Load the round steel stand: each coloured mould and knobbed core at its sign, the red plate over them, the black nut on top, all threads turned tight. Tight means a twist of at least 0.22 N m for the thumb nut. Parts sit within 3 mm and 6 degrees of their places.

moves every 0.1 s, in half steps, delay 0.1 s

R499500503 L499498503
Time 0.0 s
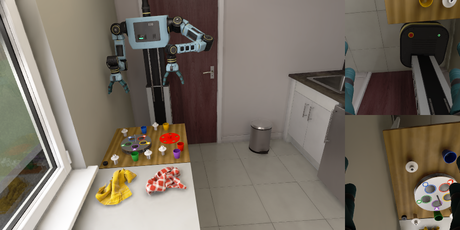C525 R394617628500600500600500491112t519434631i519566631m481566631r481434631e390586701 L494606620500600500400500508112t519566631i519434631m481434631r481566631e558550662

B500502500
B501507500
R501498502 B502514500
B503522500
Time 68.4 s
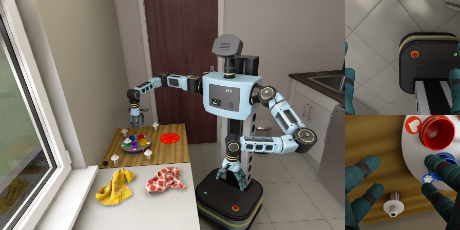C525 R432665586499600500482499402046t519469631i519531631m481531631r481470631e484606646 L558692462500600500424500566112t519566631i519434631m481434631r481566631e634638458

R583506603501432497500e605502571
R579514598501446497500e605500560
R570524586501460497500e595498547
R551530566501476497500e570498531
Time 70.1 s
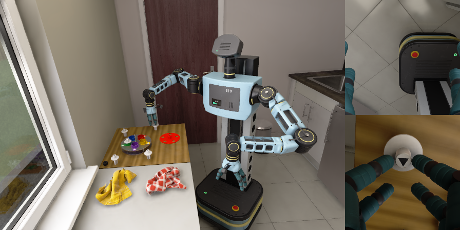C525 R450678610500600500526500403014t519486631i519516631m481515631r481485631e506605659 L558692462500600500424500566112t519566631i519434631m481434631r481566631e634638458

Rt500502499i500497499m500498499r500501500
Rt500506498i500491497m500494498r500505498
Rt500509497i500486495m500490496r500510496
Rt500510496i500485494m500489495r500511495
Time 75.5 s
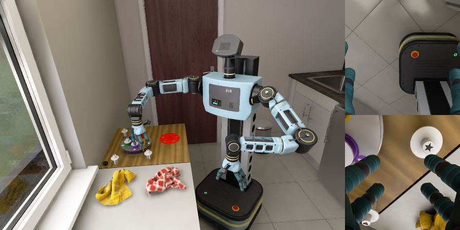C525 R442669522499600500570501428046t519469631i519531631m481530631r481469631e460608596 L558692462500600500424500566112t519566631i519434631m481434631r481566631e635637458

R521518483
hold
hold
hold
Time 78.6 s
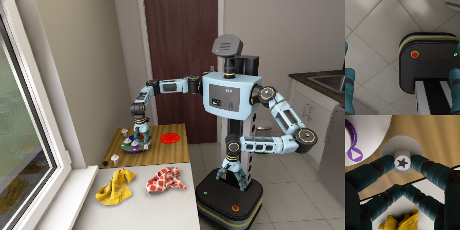C525 R443666530499600500597500474012t519486630i519514631m481507628r481494628e461606607 L558692462500600500424500566112t519566631i519434631m481434631r481566631e635637458

R486474585502408499500
R486482585500422500500
R486496570500448500500
R490508551502472499500
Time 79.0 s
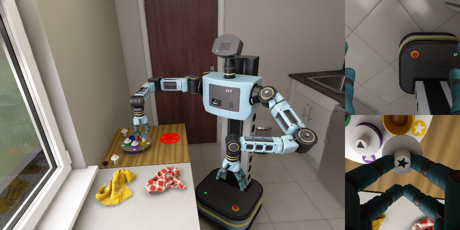C525 R441662544500600499597501525012t519486630i519514631m481507628r481494628e464606619 L558692462500600500424500566112t519566631i519434631m481434631r481566631e635637458

R494512528
hold
R500502504
hold
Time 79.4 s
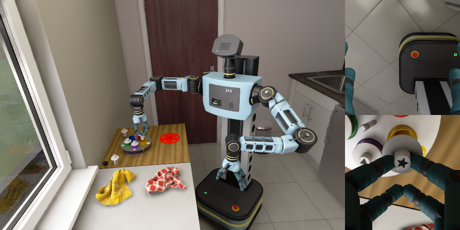C525 R439663549500600500595500532012t519486630i519514631m481507628r481494628e465606621 L558692462500600500424500566112t519566631i519434631m481434631r481566631e635637458

hold
hold
R502512499
R504528499
R504538499
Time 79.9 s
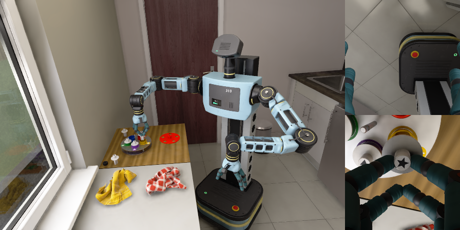C525 R439664549500600500595500532012t519486630i519514631m481507628r481494628e465606621 L558692462500600500424500566112t519566631i519434631m481434631r481566631e635637458

R504540499
R502538499
R503534501
R503526501
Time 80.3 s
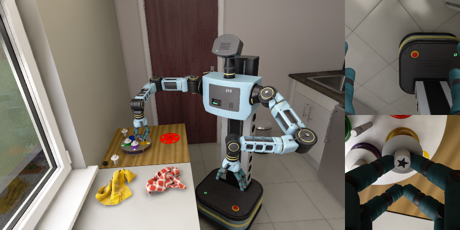C525 R440671548500600500595500532012t519486630i519514631m481507628r481494628e465608620 L558692462500600500424500566112t519566631i519434631m481434631r481566631e635637458

R503518501
hold
hold
hold
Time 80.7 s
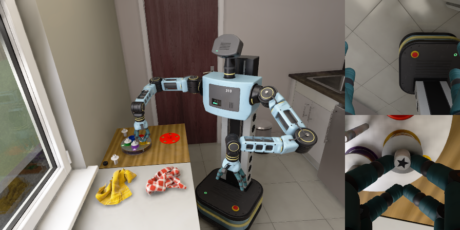C525 R440674548500600500595500532012t519486630i519514631m481507628r481494628e465608620 L558692462500600500424500566112t519566631i519434631m481434631r481566631e635637458

hold
Rt500504499i500493497m500498499r500502499
R501496502t500499500i500500501m500500501r500499500
R501492502t500498500i500502500m500502500r500498500
R501486502t500496500i500504500m500504500r500496500
R499468503t500490500i500510499m500513501r500487501
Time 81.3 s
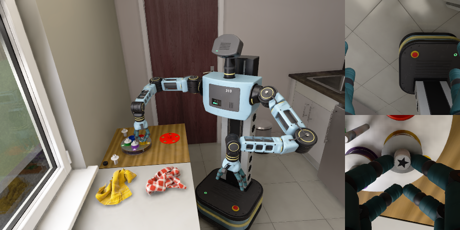C525 R440673548500600500595500532017t519483631i519517632m481509628r481492628e465608620 L558692462500600500424500566112t519566631i519434631m481434631r481566631e635637458

R492450512498502501500t500484500i500515499m500520502r500479502
R469438536500512500500t500488500i500512500m500518502r500481502
R441436564500522500500m500513501r500487501
R419448585500534500500m500507501r500493501
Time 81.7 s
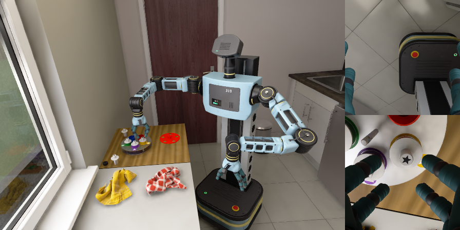C525 R435665553500600500596500527044t519469631i519530631m481527630r481473630e466606623 L558692462500600500424500566112t519566631i519434631m481434631r481566631e635637458

R407466598500542500500
R403484604500546500500
R401496605501548502500
R400510607501548502500m500501500r500499500
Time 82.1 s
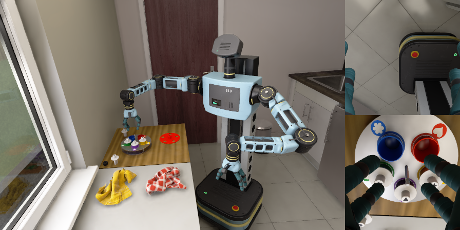C525 R419661570501600499600499502046t519469631i519531631m481530631r481470631e469606628 L558692462500600500424500566112t519566631i519434631m481434631r481566631e635637458

R401520605501546502500
R410534599503540501500
R421544589503532501500
R442548566
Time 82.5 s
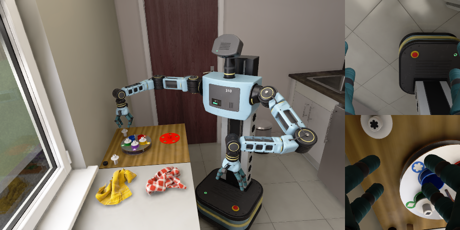C525 R403665586501600499598498478046t519469631i519531631m481531631r481469631e468607626 L558692462500600500424500566112t519566631i519434631m481434631r481566631e635637458

R463546542501510504500
R483530522
R495516510
hold
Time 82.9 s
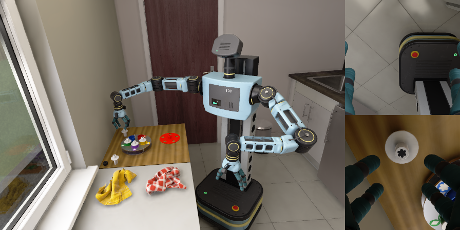C525 R398672591500600500597500474046t519469631i519531631m481531631r481469631e467608624 L558692462500600500424500566112t519566631i519434631m481434631r481566631e635637458

hold
hold
R502498499
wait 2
R503498497
hold
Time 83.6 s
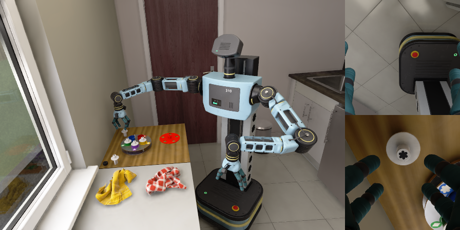C525 R398672591500600500597500474046t519469631i519531631m481531631r481469631e467608624 L558692462500600500424500566112t519566631i519434631m481434631r481566631e635637458

hold
hold
hold
R504508500t500512500i500488500m500488500r500512500
R504520500
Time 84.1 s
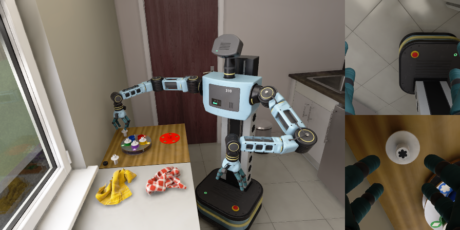C525 R398672591500600500597500474042t519471631i519529631m481529631r481471631e467608624 L558692462500600500424500566112t519566631i519434631m481434631r481566631e635637458

R503530501t500512500i500487500m500488500r500512500
R503530501t500512500i500488500m500487500r500513500
R503524501t500503500i500495499m500495499r500505499
R503518501t500503500i500495500m500496500r500504500
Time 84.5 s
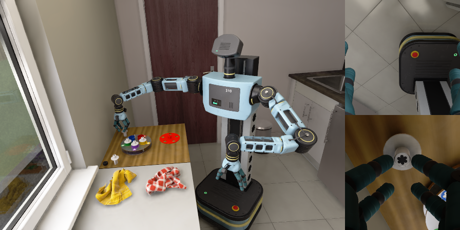C525 R398677591500600500597500474014t519485631i519516632m481515631r481485631e467609624 L558692462500600500424500566112t519566631i519434631m481434631r481566631e635637458

Rt500502499i500496499m500497499r500503499
Rt500507498i500491497m500493498r500507498
Rt500509496i500487494m500488495r500512495
Ri500486494
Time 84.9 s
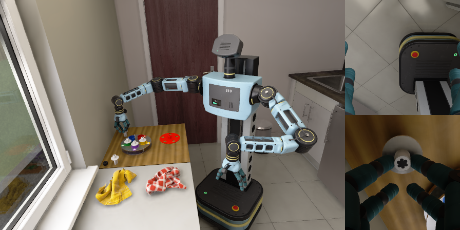C525 R398678591500600500597500474013t519485631i519515631m481509629r481491629e467610623 L558692462500600500424500566112t519566631i519434631m481434631r481566631e635637458

Rt500509497m500492497r500508497
Ri500486495m500495498r500505498
R505490496500502500500
R510474487500508500500
R515458473500528500500
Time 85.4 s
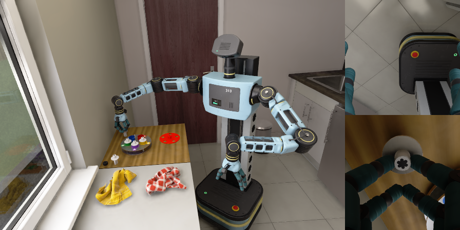C525 R398678591500600500596500474012t519486631i519515631m481506628r481494628e467609624 L558692462500600500424500566112t519566631i519434631m481434631r481566631e635637458

R524446456500558500500
R530446445500584500500
R531450443500602500500
R532458445500610500500
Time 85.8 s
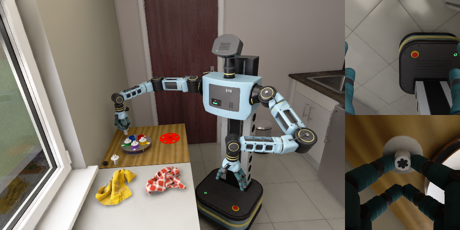C525 R402670584500600500582500443012t519486631i519515631m481506628r481494628e467608624 L558692462500600500424500566112t519566631i519434631m481434631r481566631e635637458

R535462446500612500500
R538466444500608500500
R544468442497600499500
R541478445497578499500
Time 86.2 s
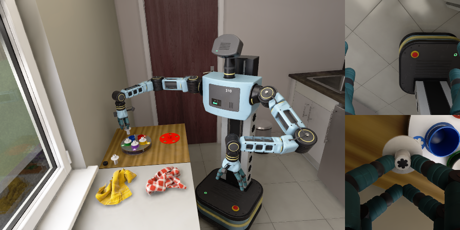C525 R407664574499600501533501406012t519486631i519515631m481506628r481494628e467607624 L558692462500600500424500566112t519566631i519434631m481434631r481566631e635637458

R536492454499550498500
R526502466
hold
R508502493
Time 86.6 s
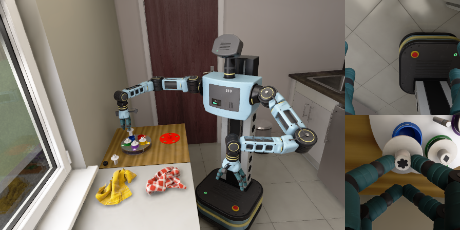C525 R413663567500600500505500400012t519486631i519515631m481506628r481494628e466608622 L558692462500600500424500566112t519566631i519434631m481434631r481566631e635637458

R504500499
hold
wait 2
R502514499
R502528499498502501500
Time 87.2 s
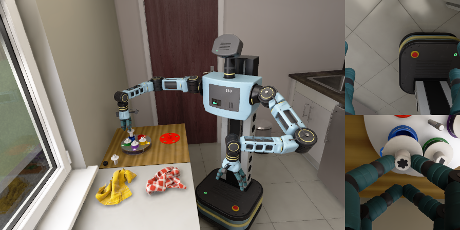C525 R413663567500600500504500400012t519486631i519515631m481506628r481494628e466608622 L558692462500600500424500566112t519566631i519434631m481434631r481566631e635637458

R502540499
R503540501
R503538501
R503534501
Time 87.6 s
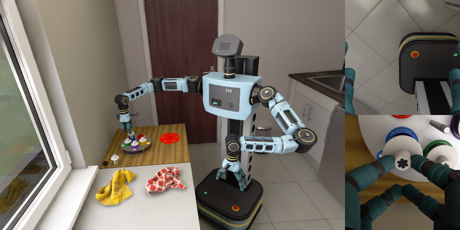C525 R413670566500600500504500400012t519486631i519515631m481506628r481494628e466609622 L558692462500600500424500566112t519566631i519434631m481434631r481566631e635637458

R502526499e496498495
R502518499
hold
hold
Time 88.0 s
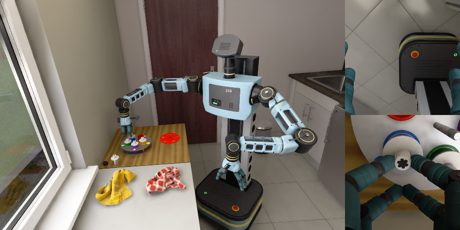C525 R413674566500600499504499400012t519486631i519515631m481506628r481494628e466609621 L558692462500600500424500566112t519566631i519434631m481434631r481566631e635637458

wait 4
Rt500504499i500493498m500498499r500502499
R503496501t500501500i500501500m500501500r500500501
R503494501t500498500i500502500m500502500r500498500
R502488499501500502500t500496500i500504500m500504500r500496500
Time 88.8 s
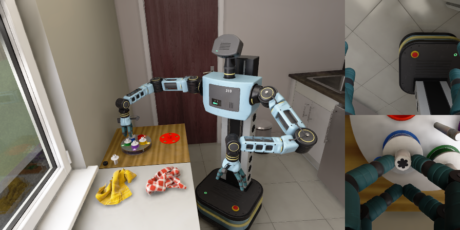C525 R413674566500600499504499400015t519485631i519517632m481508628r481493629e466609622 L558692462500600500424500566112t519566631i519434631m481434631r481566631e635637458

R497476486t500489500i500509499m500513501r500487501
R492466469501498504500t500484500i500515499m500520502r500480502
R480464433501496513500t500488500i500512500m500519502r500481502
R472468399500492522500r500487501
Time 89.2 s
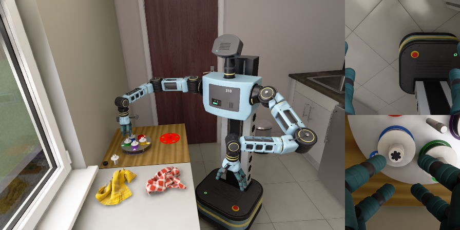C525 R411670562498600500504500400042t519471631i519528631m481524630r481476630e464609618 L558692463500600500424500566112t519566631i519434631m481434631r481566631e635637458

R466476374497490531500i500503500m500507501r500493501
R464482364496488538500
R463488362495486543500r500498500
R463494362493486543500
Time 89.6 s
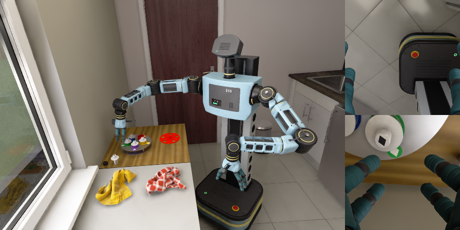C525 R405667540479598498511500401046t519469631i519531631m481530631r481470631e461610604 L558692462500600500424500566112t519566631i519434631m481434631r481566631e635637458

R465500366494486539500m500501500r500499500e493504400
R467508376495490532500
R473514403496494523500
R483520434
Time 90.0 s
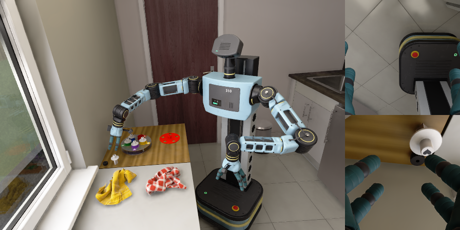C525 R398668519462592494517500401046t519469631i519531631m481531631r481469631e460611588 L558692462500600500424500566112t519566631i519434631m481434631r481566631e635637458

R491516465
R496510484499498503500
hold
hold
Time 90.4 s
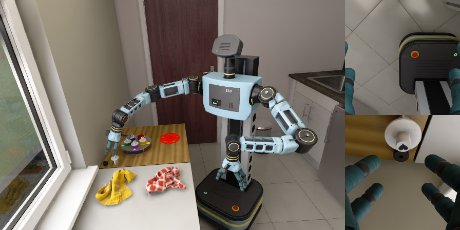C525 R397670515460591493518500402046t519469631i519531631m481531631r481469631e461612583 L558692462500600500424500566112t519566631i519434631m481434631r481566631e635637458

R503498501
hold
R503504501t500512500i500488500m500488500r500512500
R503516501
R503528501t500512500i500488500m500488500r500512500
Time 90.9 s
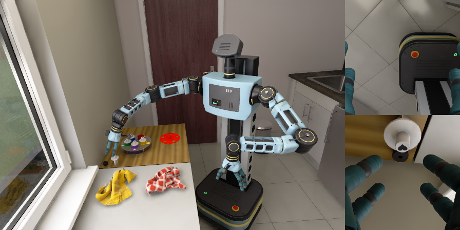C525 R397671515460591493518500402031t519477631i519524631m481524631r481476631e461612583 L558692462500600500424500566112t519566631i519434631m481434631r481566631e635637458

R503532501t500511500i500488500m500488500r500512500
R503528501t500503499i500496499m500496499r500504499
R503522501t500506498i500490497m500491497r500509497
R503514501t500501500i500498500m500499500r500502500
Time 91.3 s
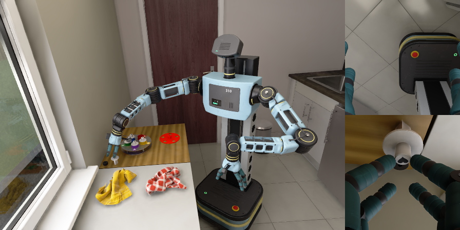C525 R397676514460591493518500402015t519485630i519516631m481515630r481485630e461614582 L558692462500600500424500566112t519566631i519434631m481434631r481566631e635637458

R501508502t500505499i500494499m500494499r500506499
Rt500508497i500489496m500492497r500508497
Rt500507497i500490496m500493497r500507497
Rt500507498i500488496m500494498r500506498
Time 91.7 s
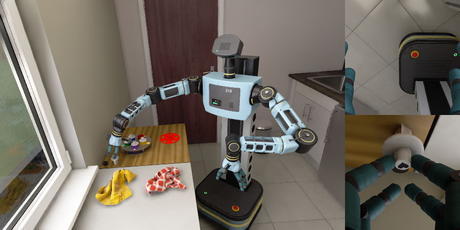C525 R397677515460591493518500402013t519486630i519515631m481507628r481493628e462615582 L558692462500600500424500566112t519566631i519434631m481434631r481566631e635637458

Rt500508497i500487495m500496498r500504498
R503496503m500495498r500505498
R505480507
R511460517r500504498
R525434537500490500500t500506499i500491497m500499500r500501500
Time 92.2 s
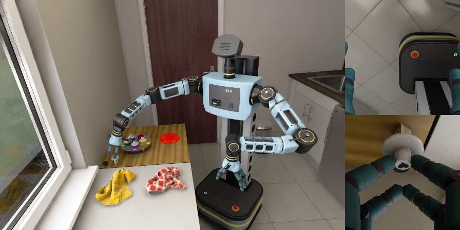C525 R397674515460591493518500402013t519486630i519515631m481507628r481494628e461614584 L558692462500600500424500566112t519566631i519434631m481434631r481566631e635637458

R541418561500480500500t500503499i500494498m500503501r500497501
R553414582500466500500t500504499i500493498m500501501r500498501
R563418596500458500500t500506498i500491497m500499500r500501500
R570428602499450498500t500507498i500490497m500497499r500503499
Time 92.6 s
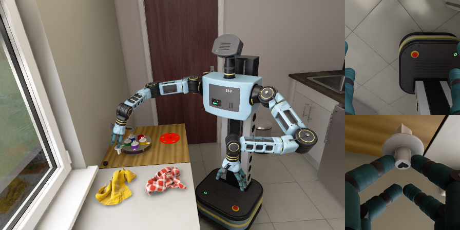C525 R405661527461591486533500406013t519486631i519515631m481508629r481492629e461609603 L558692462500600500424500566112t519566631i519434631m481434631r481566631e635637458

R573434605501446497500i500488495m500496498r500504498
R574444607501442497500t500508497i500487495m500495498r500505498
R575454610502442499500i500486495m500495498r500505498
R578472611502446499500
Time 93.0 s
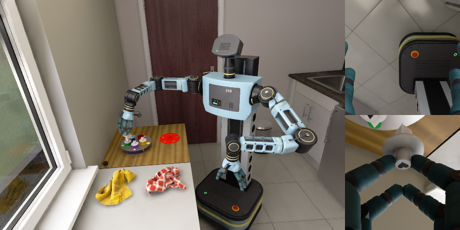C525 R417651544467591475561500421013t519486631i519515631m481506628r481494628e468606627 L558692462500600500424500566112t519566631i519434631m481434631r481566631e635637458

R578492611502450499500
R568522598501460497500e580494595
R555548580499468498500e569500572
R537560552
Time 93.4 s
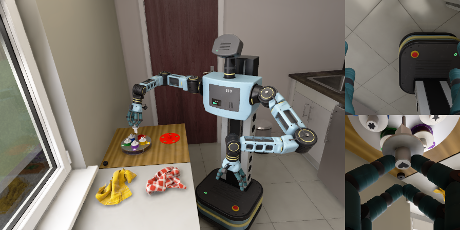C525 R427652559473591469577501436013t519486631i519515631m481506628r481494628e479604641 L558692463500600500424500566112t519566631i519434631m481434631r481566631e634637458

R522556528
R511538513t500505498i500490497m500500499r500500499
R505520507502498499500t500503499i500494498m500503501r500497501
hold
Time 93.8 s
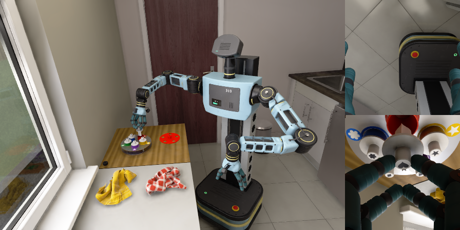C525 R430661564476591467581500441013t519486631i519515631m481508628r481493628e485604647 L558692462500600500424500566112t519566631i519434631m481434631r481566631e634638458

hold
hold
R502498499
R502506499
R501520497
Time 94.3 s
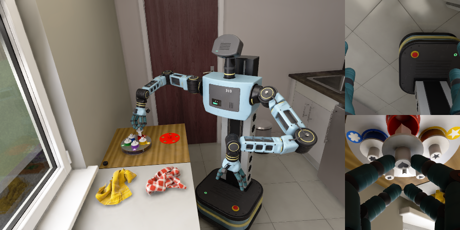C525 R430662564476591467581500441014t519486631i519516631m481509629r481491629e485604647 L558692462500600500424500566112t519566631i519434631m481434631r481566631e634638458

R502532499
R502538499
R503538501
R503536501
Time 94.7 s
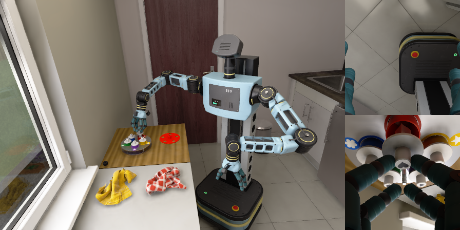C525 R430668564476591467581500441014t519486631i519516631m481509629r481491629e484604646 L558692462500600500424500566112t519566631i519434631m481434631r481566631e634638458

R504528500
R502520499
R502512499
hold
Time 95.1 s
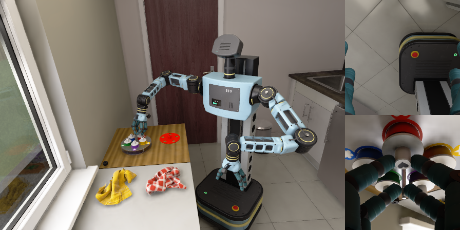C525 R430672564476591467581500441014t519486631i519516631m481509629r481491629e483604646 L558692462500600500424500566112t519566631i519434631m481434631r481566631e634638458

R503502501
hold
hold
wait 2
R501500502
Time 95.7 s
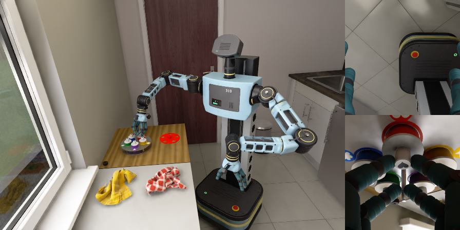C525 R430672564476591467581500441013t519486631i519515631m481509629r481491629e483604646 L558692462500600500424500566112t519566631i519434631m481434631r481566631e634638458

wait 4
R503498501t500503499i500495498
Rt500501500i500498500
R503494501t500499500i500501500m500501500r500499500
R504488500500502500500t500497500i500503500m500504500r500496500
R514480503500506500500t500495499i500505499m500506500r500494500
R528472506500516500500t500483499i500516499m500519501r500481501
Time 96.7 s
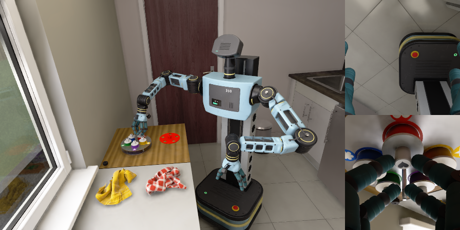C525 R431671564476591467580500440019t519483631i519518631m481512629r481488629e484604646 L558692462500600500424500566112t519566631i519434631m481434631r481566631e634638458

R547478512500544500500t500482500i500517500m500521502r500478502
R561486519500576500500m500518501e519500516
R566496521500600500500m500511501r500489501e507504506
R564502522498612501500e487510490
